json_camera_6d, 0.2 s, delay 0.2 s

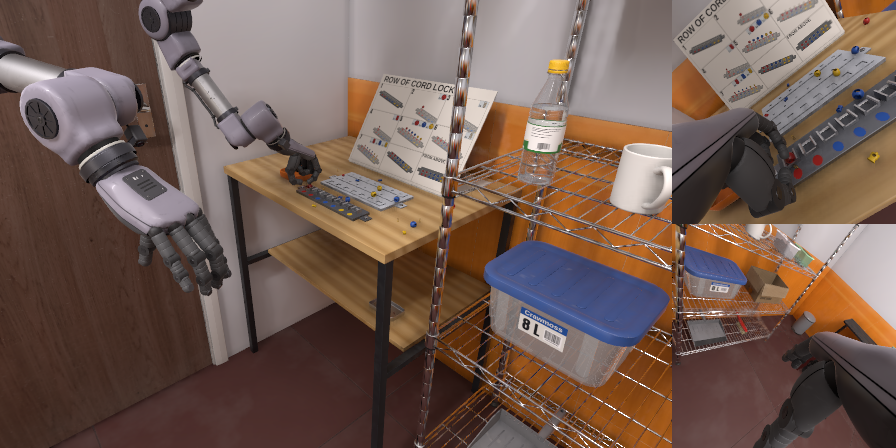R -202 55 565, 1 89 46, 94 15 -31, 96, tips 15 -12 123, 26 105 124, 5 106 125, -16 106 122, -40 102 103. L -88 -110 1200, 2 89 46, -77 31 -56, 3, tips 16 -34 109, 22 -61 112, 5 -43 74, -11 -40 66, -27 -38 60. Base. Camera 1273, -1 -89 -45
{"right": {"position": [-0.202, 0.055, 0.565], "rotation": [0.345, -0.430, 0.834, 0.938, 0.149, -0.312], "gripper": 0.096, "thumb": [0.015, -0.012, 0.123], "index": [0.026, 0.105, 0.124], "middle": [0.005, 0.106, 0.125], "ring": [-0.016, 0.106, 0.122], "little": [-0.040, 0.102, 0.103]}, "left": {"position": [-0.088, -0.110, 1.200], "rotation": [0.635, 0.339, -0.694, -0.772, 0.307, -0.556], "gripper": 0.003, "thumb": [0.016, -0.034, 0.109], "index": [0.022, -0.061, 0.112], "middle": [0.005, -0.043, 0.074], "ring": [-0.011, -0.040, 0.066], "little": [-0.027, -0.038, 0.060]}, "base": [0.000, 0.000, 0.000]}

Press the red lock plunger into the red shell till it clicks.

{"right": {"position": [-0.202, 0.055, 0.565], "rotation": [0.345, -0.430, 0.834, 0.938, 0.149, -0.312], "gripper": 0.096, "thumb": [0.015, -0.012, 0.123], "index": [0.026, 0.105, 0.124], "middle": [0.005, 0.106, 0.125], "ring": [-0.016, 0.106, 0.122], "little": [-0.040, 0.102, 0.103]}, "left": {"position": [-0.089, -0.111, 1.199], "rotation": [0.636, 0.342, -0.692, -0.772, 0.301, -0.560], "gripper": 0.007, "thumb": [0.015, -0.034, 0.109], "index": [0.023, -0.068, 0.115], "middle": [0.005, -0.043, 0.074], "ring": [-0.011, -0.040, 0.066], "little": [-0.027, -0.038, 0.059]}, "base": [0.000, 0.000, 0.000]}
